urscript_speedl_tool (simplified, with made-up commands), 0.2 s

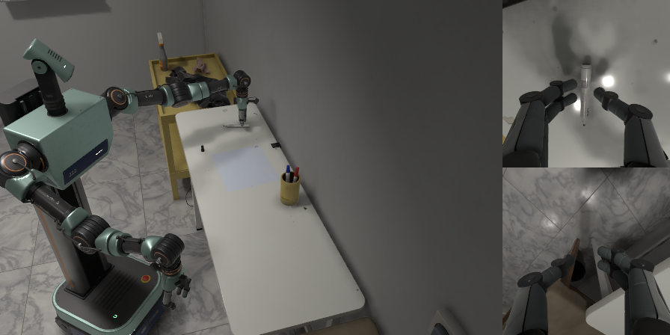R -236 1168 794, 0 100 0, 44 0 90, 33, tips 0 -26 146, 12 24 147, -12 24 147. L -46 1169 1838, 0 100 -1, -2 -1 -100, 24, tips 0 20 144, 12 -21 145, -12 -21 145. Camera 2046, 0 62 78, 100 0 0

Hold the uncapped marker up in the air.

right: speedl(in_tool([0.000, 0.000, 0.000, 0.00, 0.00, 0.00]), a=5)
right: rq_move(188)
right: set_thumb([0.000, 0.000, 0.000])
right: set_index([0.000, 0.000, 0.000])
right: set_middle([0.000, 0.000, 0.000])
left: speedl(in_tool([0.000, -0.002, 0.062, 0.00, 0.00, 0.00]), a=5)
left: rq_move(194)
left: set_thumb([0.000, 0.022, 0.008])
left: set_index([0.000, -0.013, 0.006])
left: set_middle([0.000, -0.013, 0.006])
